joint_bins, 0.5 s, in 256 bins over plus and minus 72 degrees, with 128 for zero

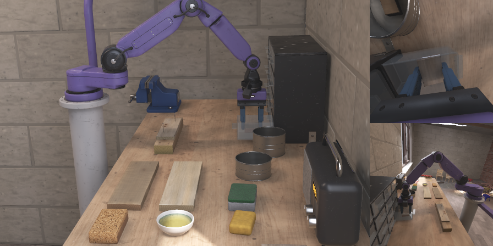R joints 20 -32 53 87 0 40 -78, 559 44 48, 0 0 -100, -100 0 0, 47. Camera 528 -1552 565, -12 95 -30, 99 11 -4

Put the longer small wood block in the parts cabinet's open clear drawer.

128 128 132 127 128 125 128 155
